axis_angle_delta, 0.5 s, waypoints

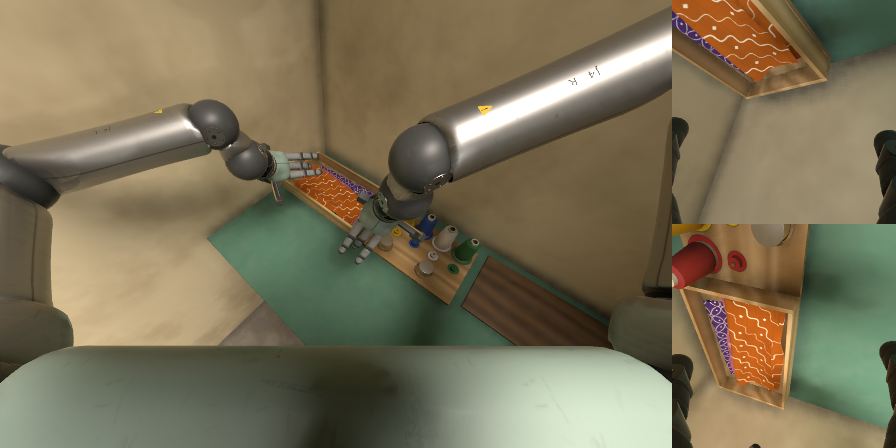R 442 -86 1004, 43 6 -90, -78 53 -34, 126, tips 0 -75 145, 23 103 129, 0 74 147, -23 103 129. L 616 153 1002, 66 -7 -75, -10 98 -18, 126, tips 0 74 145, 23 -102 129, 0 -74 146, -23 -102 129. Base. Head 0 56. Camera 123 1 1461, 56 0 -83, 0 -100 0

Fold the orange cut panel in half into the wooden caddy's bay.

right position: -0.1 -0.1 0.1; rotation: -0.52 0.10 0.85 0.1; thumb: 0.0 -0.1 0.0; index: 0.0 0.0 0.0; middle: 0.0 0.0 0.0; ring: 0.0 -0.1 0.0
left position: -0.1 -0.1 0.0; thumb: 0.0 0.1 0.0; index: 0.0 0.0 0.0; middle: 0.0 0.0 0.0; ring: 0.0 0.1 0.1
base: 0.0 0.0 0.0
